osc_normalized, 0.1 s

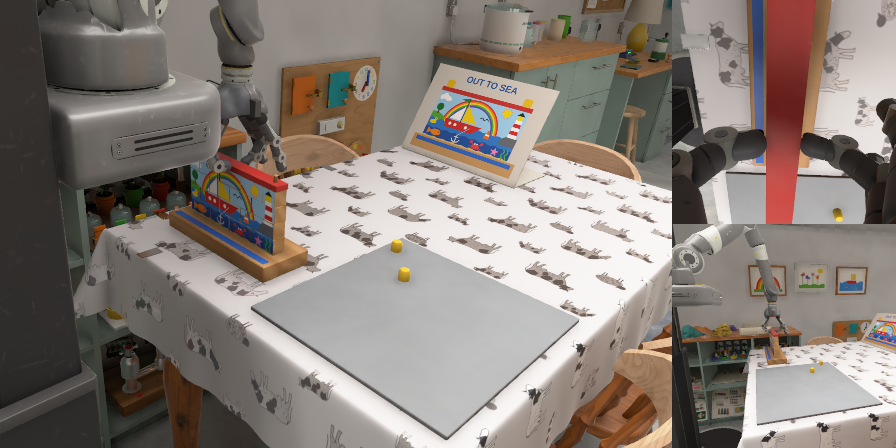R 454 264 176, 0 0 -100, 100 -1 0, 28, tips 0 -27 158, 30 94 176, 0 24 160, -30 96 176. Base. Camera -275 -646 612, 68 59 -43, 68 -73 8

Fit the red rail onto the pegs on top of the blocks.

[0.000, 0.000, 0.000, 0.000, 0.000, 0.000, 0.59, 0.000, -0.006, 0.000, 0.000, 0.000, 0.000, 0.000, 0.000, 0.000, 0.000, 0.000, 0.000, 0.000, 0.000, 0.000]
